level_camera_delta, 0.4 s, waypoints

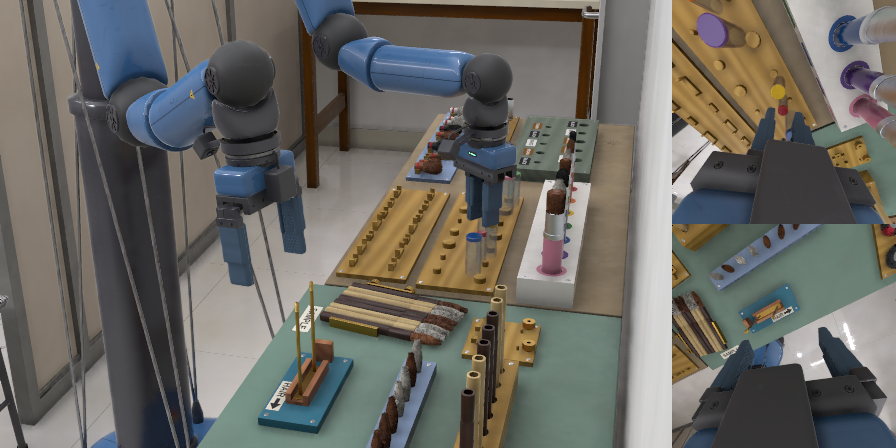R -92 505 1087, 10 99 -7, -56 0 -83, 94. L 220 618 1478, 0 100 0, 54 0 -84, 26. Base. Camera 704, -1 39 92, 100 2 0

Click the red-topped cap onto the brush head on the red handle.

R500500500 L499547501500498501500 B500500500
